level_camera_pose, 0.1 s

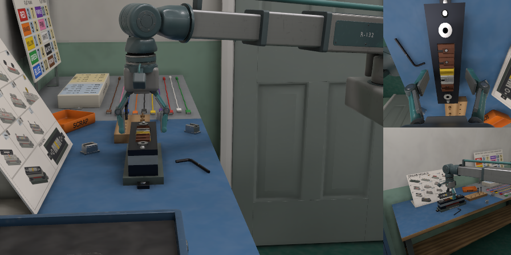R -105 283 1068, 0 100 0, -100 0 -9, 76. Base. Camera 1217, 0 25 97, 100 0 0
R474571517500600500400500491076 B500500500

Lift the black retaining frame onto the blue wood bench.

R474573516500600500400500491076
